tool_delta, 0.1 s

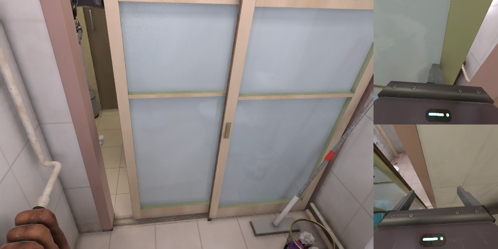R -598 363 1249, 11 57 -81, -99 0 -14, 109. L -260 402 1098, 18 26 -95, -98 0 -19, 0. Camera 1556, 2 56 83, 100 -4 0

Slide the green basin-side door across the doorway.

R499500500 L498498484499501500501
